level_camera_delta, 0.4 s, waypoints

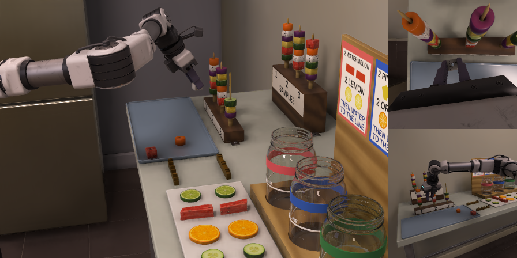R -11 525 1595, 46 86 20, 40 0 -92, 23. Base. Camera 643, -1 39 92, 100 4 0

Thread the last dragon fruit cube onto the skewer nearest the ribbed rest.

R535435425500515500494 B500500500
